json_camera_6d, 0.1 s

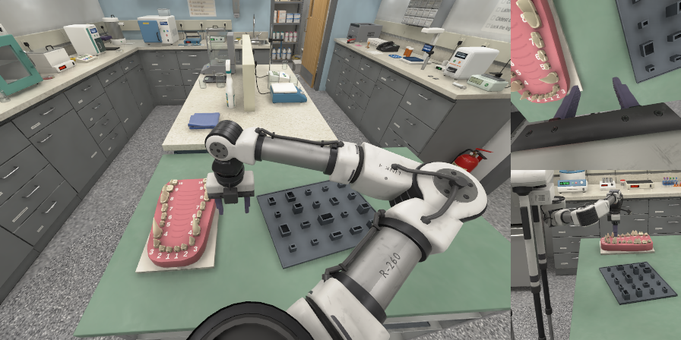R -59 108 537, 0 74 67, 100 -5 6, 60. Base. Head -3 42. Camera 609, 0 -74 -67
{"arm": {"position": [-0.059, 0.108, 0.537], "rotation": [-0.078, -0.665, 0.743, 0.997, -0.053, 0.057], "gripper": 0.060}, "base": [0.000, 0.000, 0.000], "head": [-0.061, 0.733]}

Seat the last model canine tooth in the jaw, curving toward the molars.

{"arm": {"position": [-0.021, 0.107, 0.539], "rotation": [-0.078, -0.663, 0.744, 0.997, -0.058, 0.053], "gripper": 0.060}, "base": [0.000, 0.000, 0.000], "head": [-0.060, 0.733]}
